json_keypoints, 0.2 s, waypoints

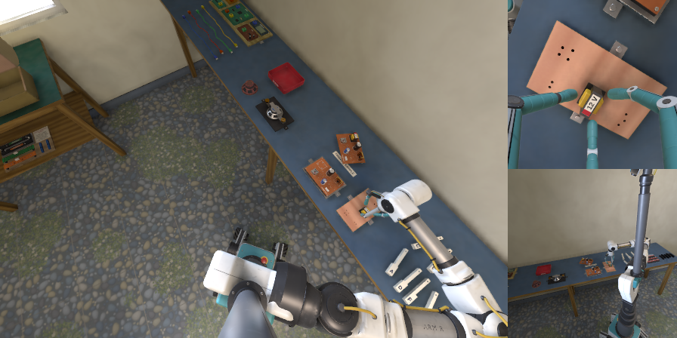R 443 -416 47, 0 0 -100, 78 -62 0, 50, tips 0 -31 200, 27 16 200, -27 16 200. Base. Camera 105 8 1009, 35 13 -93, 32 -95 -1
{"arm": {"points": [442.8, -416.1, 167.5, 415.7, -394.0, 47.5, 470.0, -437.5, 47.4], "thumb": [0.0, -30.9, 199.8], "index": [27.3, 15.7, 199.9], "middle": [-26.9, 15.6, 199.7]}, "base": [0.0, 0.0, 0.000]}

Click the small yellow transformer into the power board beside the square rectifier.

{"arm": {"points": [443.8, -416.5, 157.8, 416.4, -394.8, 37.8, 471.2, -438.0, 37.7], "thumb": [0.0, -31.0, 199.8], "index": [27.4, 15.8, 199.8], "middle": [-27.4, 16.1, 199.6]}, "base": [0.1, -0.8, 0.000]}
